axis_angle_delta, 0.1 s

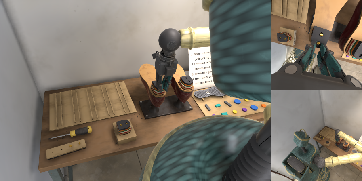R 571 -208 228, 0 0 -100, -14 -99 0, 16. Base. Camera 2 204 822, 66 -32 -67, -41 -91 3

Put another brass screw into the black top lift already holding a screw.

position: 0.1 0.0 0.5
base: 0.0 0.0 0.0
